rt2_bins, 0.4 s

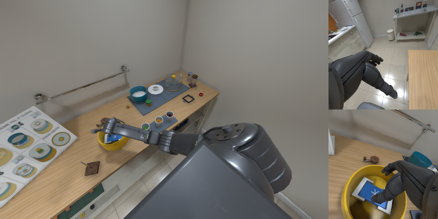R 615 -18 106, 13 29 -95, 91 -42 0, 67, tips 12 -1 104, 20 79 105, 5 79 105, -9 33 55, -18 33 50. L 340 362 285, 36 20 -91, 59 -81 5, 81, tips 13 10 103, 18 -89 104, 3 -90 105, -11 -90 102, -24 -88 86. Base. Head -40 49. Camera 114 -49 723, 50 -43 -75, -64 -77 0

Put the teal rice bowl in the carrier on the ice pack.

0 128 128 128 128 128 128 0 128 121 127 126 136 127 126 136 128 126 156 166 126 144 159 128 128 128 128 128 128 0 128 128 128 128 128 128 128 128 128 128 128 128 128 128 128 128 128 128 128 128
